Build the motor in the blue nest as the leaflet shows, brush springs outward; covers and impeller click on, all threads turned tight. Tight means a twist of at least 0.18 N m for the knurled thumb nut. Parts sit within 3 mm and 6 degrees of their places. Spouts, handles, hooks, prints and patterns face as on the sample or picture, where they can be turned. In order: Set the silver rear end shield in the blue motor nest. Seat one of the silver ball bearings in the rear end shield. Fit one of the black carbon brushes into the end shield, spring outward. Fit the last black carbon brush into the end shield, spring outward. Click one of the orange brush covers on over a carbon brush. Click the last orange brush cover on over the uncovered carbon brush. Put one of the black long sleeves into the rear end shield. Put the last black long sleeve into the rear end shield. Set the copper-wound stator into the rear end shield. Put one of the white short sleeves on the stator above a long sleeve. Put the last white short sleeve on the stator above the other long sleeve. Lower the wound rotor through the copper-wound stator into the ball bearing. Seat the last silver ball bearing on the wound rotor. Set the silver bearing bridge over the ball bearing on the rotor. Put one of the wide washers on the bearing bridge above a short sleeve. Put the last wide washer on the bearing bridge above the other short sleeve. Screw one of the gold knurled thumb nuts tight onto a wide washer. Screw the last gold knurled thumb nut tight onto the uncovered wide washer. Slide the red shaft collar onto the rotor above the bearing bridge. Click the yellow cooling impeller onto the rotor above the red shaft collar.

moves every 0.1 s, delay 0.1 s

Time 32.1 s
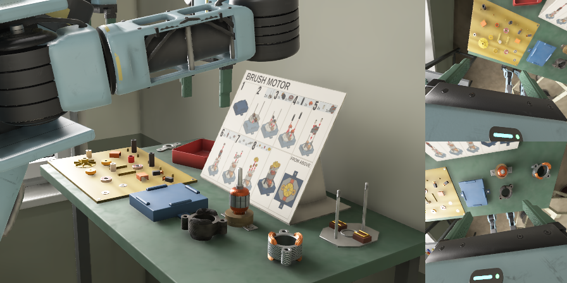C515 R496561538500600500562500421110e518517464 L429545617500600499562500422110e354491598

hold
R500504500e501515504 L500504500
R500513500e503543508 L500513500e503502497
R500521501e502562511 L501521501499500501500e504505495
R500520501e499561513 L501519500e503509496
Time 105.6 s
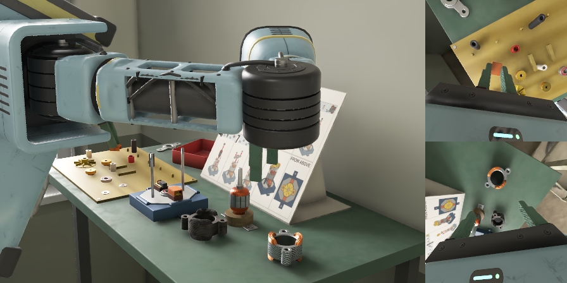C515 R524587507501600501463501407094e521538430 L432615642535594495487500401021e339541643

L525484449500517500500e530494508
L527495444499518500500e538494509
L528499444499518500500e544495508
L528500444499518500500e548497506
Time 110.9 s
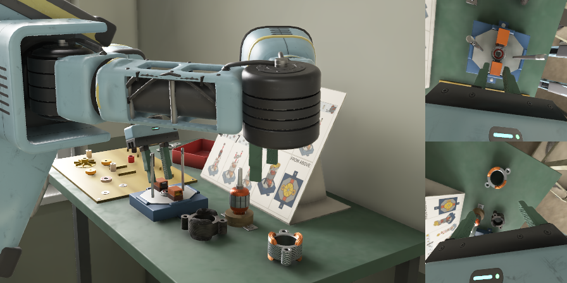C515 R524587507501600501463501407094e521538430 L469614565518594470416499446028e407543636

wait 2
L500499500
L500493501501499500500e501491500
L500486504501497501500
L498486516504489503500
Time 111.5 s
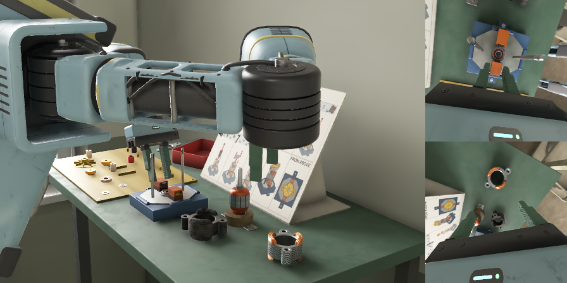C515 R524587507501600501463501407094e521538430 L469612566519594471416500445028e408540636

L496491531507480506500
L493497546509470510500
L491500556510462514500e492484503
L490501561510458517500e494484502
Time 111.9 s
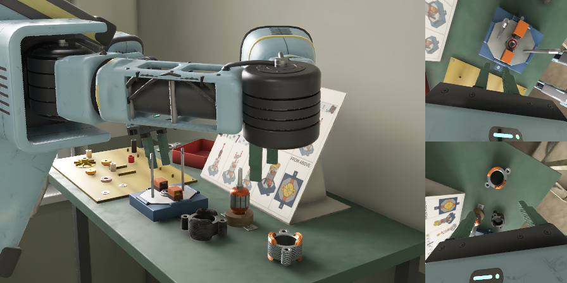C515 R524587507501600501463501407094e521538430 L467609581515598487440499420028e403534638

L489500561508457518500e494489502
L487500560505457519500e493495503
L487500558502458520500e496500502
L488501553498461519500e496503502
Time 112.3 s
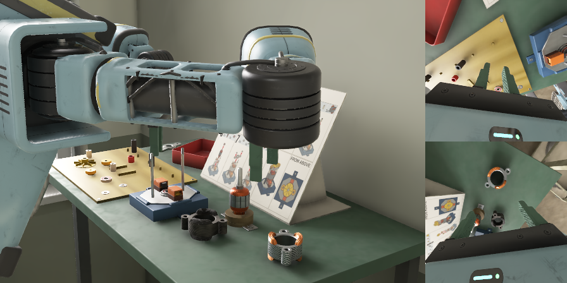C515 R524587507501600501463501407094e521539430 L462609607491600500500500400028e401532640

L490500546496465516500
L493505532497475511500
L496510518498485507500
L498508508499493503500
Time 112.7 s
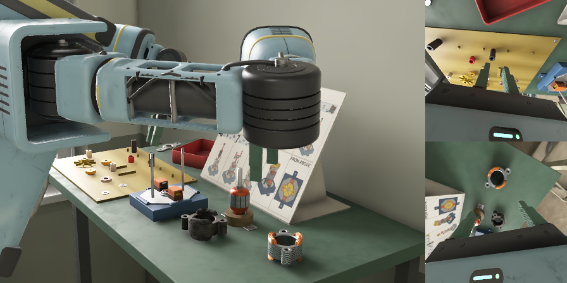C515 R524587507501600501463501407094e521538430 L459610624473595487544500410028e400535640

hold
hold
hold
hold
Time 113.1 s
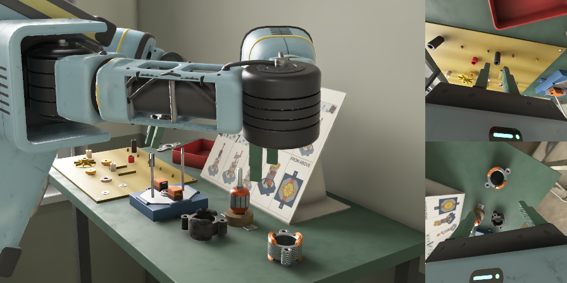C515 R524587507501600501463501407094e521538430 L458611625472595485548500412028e400535640

hold
L501501499
hold
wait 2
L500503500
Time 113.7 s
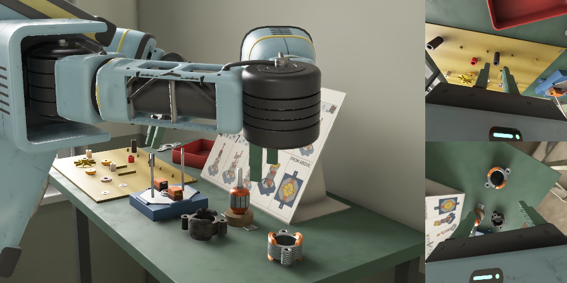C515 R524587507501600501463501407094e521538430 L459611625472595485547500412028e401536640

L500507500
L500513500
L499516500
L500514500
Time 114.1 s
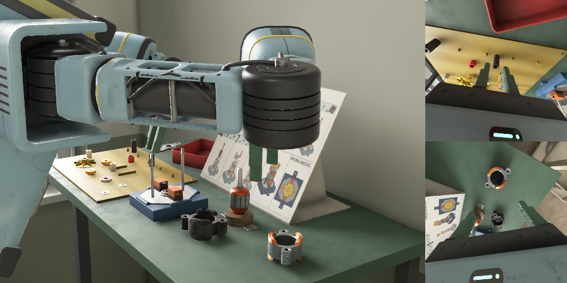C515 R524587507501600501463501407094e521538430 L459616625472595485547500412028e401538640

L500509500
L500505500
hold
hold
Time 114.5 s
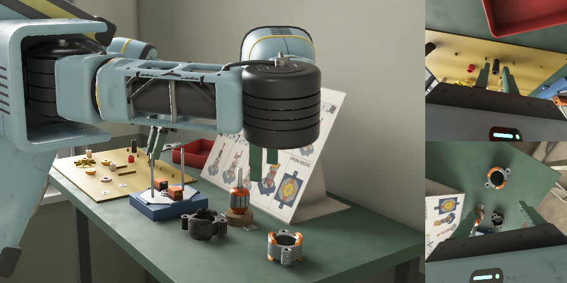C515 R524587507501600501463501407094e521538430 L459619625472595485547500412028e401540639

L500500500500500500483
hold
hold
hold
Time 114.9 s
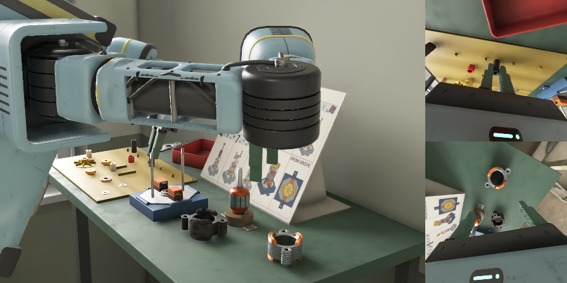C515 R524587507501600501463501407094e521538430 L459619625472595485547500412014e401540639

hold
L500500500500500500496
L500500500500500500505
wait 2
L500493500
L500484499
L502470494e500482500
L505459487e502475498
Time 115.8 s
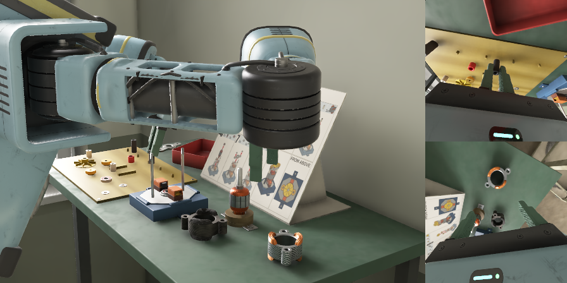C515 R524587507501600501463501407094e521538430 L459614624472595485547500412014e401536640

L510450474500499500500
L515449462
L519455452500498501500
Re500501500 L521463447e526481481
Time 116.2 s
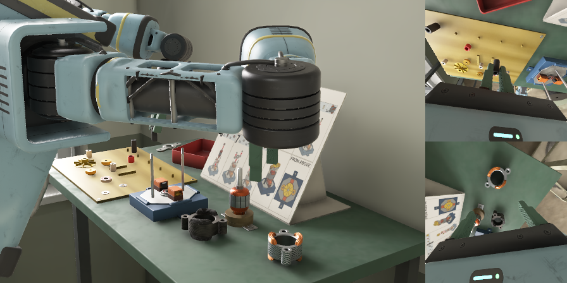C515 R524587507501600501463501407094e521538430 L463596615473595485548500412014e403528638

L521477445499498500500e529486479
L521489445499498500500e530492477
L521497446499497500500e531497475
L522500447
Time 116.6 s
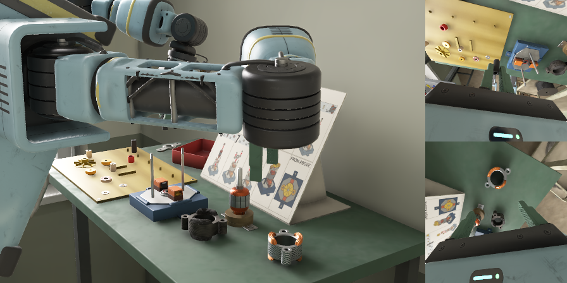C515 R524587507501600501463501407094e521538430 L473585589472595485551501414014e419521626

L521500449500498499500
L518500453500498499500
L513501465
L509500478
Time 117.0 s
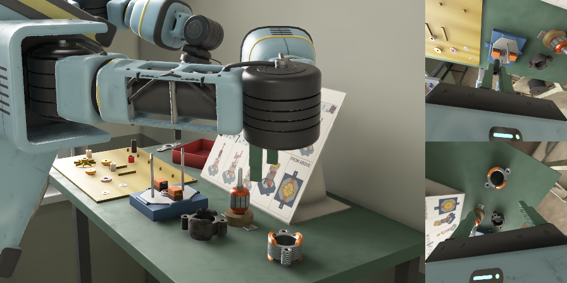C515 R524587507501600501463501407094e521539430 L481585568473595484554501416014e430523615

L504500491500499500500
L501500498
hold
L500500500
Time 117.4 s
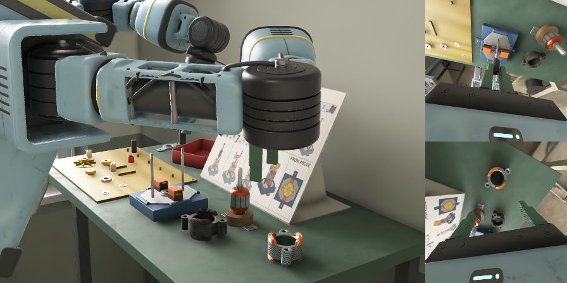C515 R524587507501600501463501407094e521539430 L483585564473595484555501416014e432523613

hold
L500502500e499498500
L500504501e500500500
L500506501e500502501
L499509500499500500500e501504501
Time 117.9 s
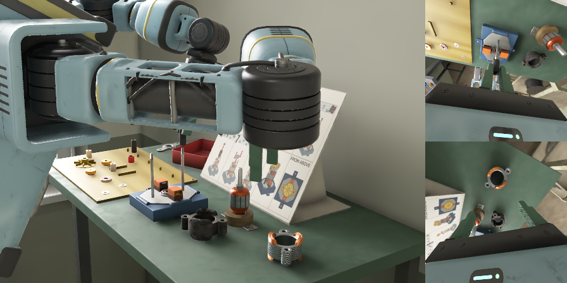C515 R524587507501600501463501407094e521539430 L482587564473595484554501416014e432523613

L500507500
L500506500
hold
hold
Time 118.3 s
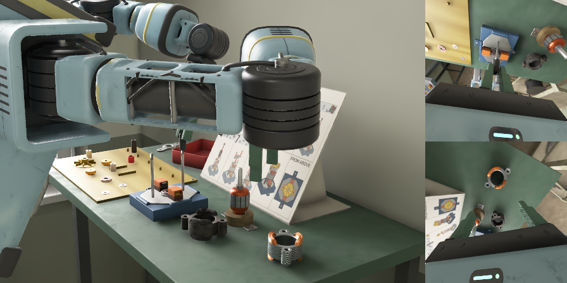C515 R524587507501600501463501407094e521539430 L482589564473595483554500416014e432524613

hold
L500504500
L500509500
L500518500
L500526500
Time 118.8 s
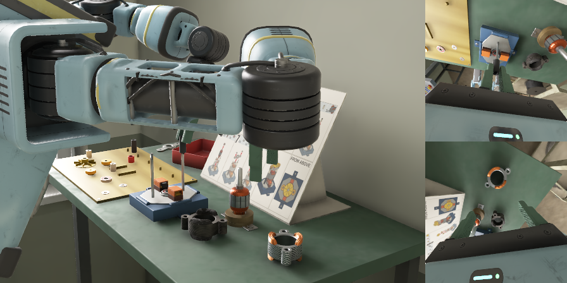C515 R524587507501600501463501407094e521539430 L482592564473595483554500416014e432527613

L500532500
L500534500
L500533500e504515497
L500530500
